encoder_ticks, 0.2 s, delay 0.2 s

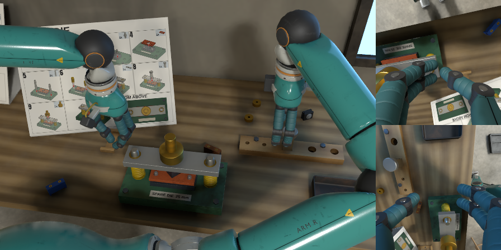R joints -1 110 56 100 -66 113 39, 382 -436 221, 0 -1 -100, -98 19 0, 55, tips 0 -37 145, 12 35 146, -12 35 146. L joints 158 35 -100 92 -47 78 145, 399 -76 185, 0 0 -100, 41 91 0, 2, tips 0 11 146, 12 -9 146, -12 -9 146. Torso joints 383. Base. Camera -231 -252 844, 71 1 -70, -1 -100 -3
2038,3296,2689,3185,1292,3332,2492,55,0,-37,145,12,35,146,-12,35,146,3847,2442,915,3097,1516,2933,3702,2,0,11,146,12,-9,146,-12,-9,146,383,0,0,2048

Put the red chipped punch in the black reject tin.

2038,3296,2689,3184,1292,3332,2491,56,0,-37,145,12,36,146,-12,36,146,3789,2416,1015,3046,1457,3009,3460,49,0,37,146,12,-34,146,-12,-34,147,383,0,0,2048
